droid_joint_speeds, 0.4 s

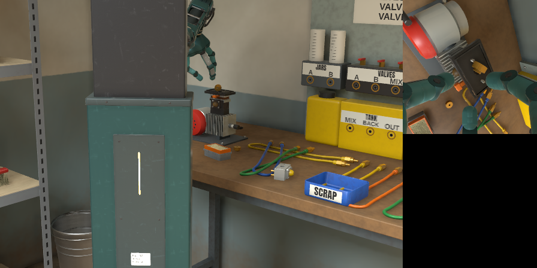R joints 18 20 100 23 -106 80, 528 -142 233, 28 -38 -88, -14 -92 35, 42, tips 0 -29 153, 26 15 153, -26 15 152. Torso joints 818. Base. Camera -1410 -169 505, 97 2 -24, 3 -100 1

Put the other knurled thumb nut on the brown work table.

[-0.01, 0.47, -0.71, -0.20, 0.34, 1.51, 0.71, 0.000, 0.000, 0.000, 0.000, 0.000, 0.000, 0.000, 0.000, 0.000, 0.000, 0.000, 0.000, 0.000]
